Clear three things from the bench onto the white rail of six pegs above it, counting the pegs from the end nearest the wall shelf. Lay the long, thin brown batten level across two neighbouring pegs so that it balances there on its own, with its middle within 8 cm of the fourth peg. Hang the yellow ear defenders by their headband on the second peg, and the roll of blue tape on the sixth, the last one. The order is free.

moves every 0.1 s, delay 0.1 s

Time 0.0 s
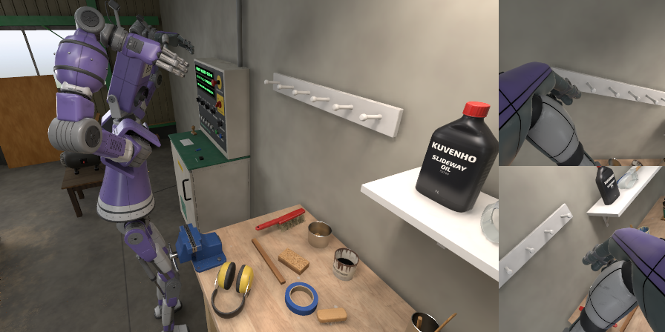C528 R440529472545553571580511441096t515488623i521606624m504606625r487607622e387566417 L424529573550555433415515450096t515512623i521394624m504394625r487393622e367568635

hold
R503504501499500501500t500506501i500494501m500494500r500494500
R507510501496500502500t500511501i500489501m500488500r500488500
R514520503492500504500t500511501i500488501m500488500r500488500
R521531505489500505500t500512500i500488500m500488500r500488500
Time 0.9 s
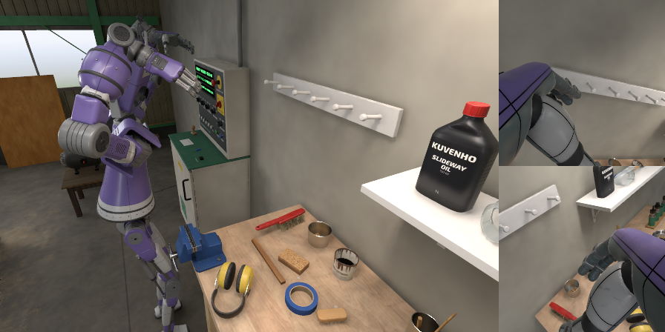C528 R454551473537575554579505439062t515510624i521586626m504588625r488586622e395568415 L424529573550555433415515450096t515512623i521394624m504394625r487393622e367568635

R526544501485499507500t500512499i500492499m500494499
R526544499486499507500t499494500i500501500m500498500r500499500
R525544497487499507500
R525544496487498507500
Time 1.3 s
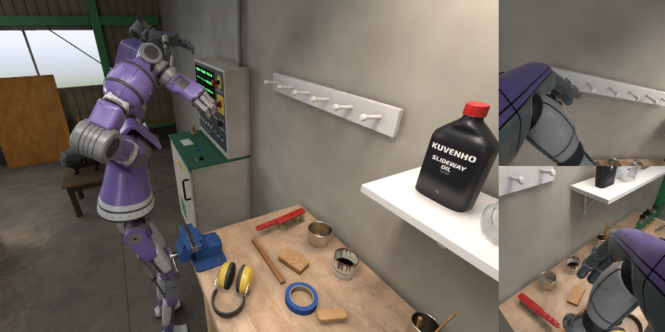C528 R465570472527588538580501440054t515514624i521582626m504583625r488583622e402571414 L423529573550555433415515450096t515512623i521394624m504394625r487393622e367568635

R524544494488498506500t500497500
R522544492489498506500
R521545490489497506500
R520544489490497505500e510512497
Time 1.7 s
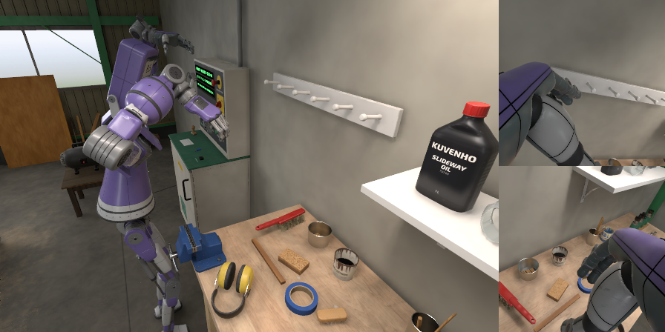C528 R474589469517596524582499443057t515511624i521582626m504583625r488583622e410576413 L424529573550555433415515450096t515512623i521394624m504394625r487393622e367568635

R520545486490496505500e507514496
R518544484491496505500e507517495
R517543482492496505500e506519495
R516543479492496505500e499514495
